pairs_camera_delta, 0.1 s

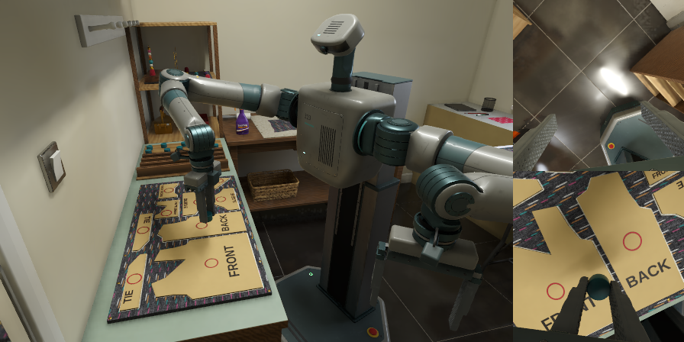R -155 140 999, 1 89 45, 42 -41 81, 33. L 299 265 608, 1 90 44, -92 -17 36, 128. Base. Camera 679, -1 -90 -44

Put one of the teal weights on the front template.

R: position x=+17 y=+39 z=-68 rotation rx=-0.6 ry=-4.6 rz=-1.9 grip=-10 | L: position x=+0 y=+0 z=+0 rotation rx=+0.0 ry=+0.0 rz=+0.1 | base forward=+0 left=+0 turn_left=+0.0
